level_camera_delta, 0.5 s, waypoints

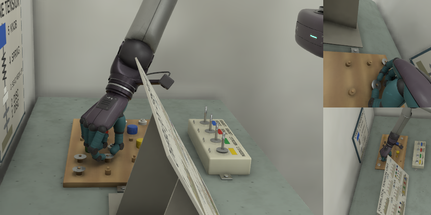R -95 417 927, 0 100 0, -55 0 -84, 11, tips 18 28 106, 18 64 108, 7 44 71, -10 40 64, -21 40 57. Base. Camera 423, 2 30 95, 100 -5 0

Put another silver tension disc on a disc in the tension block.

R517451506500500500497t500501500i501497499m500500497r500501496l500501497 B500500500
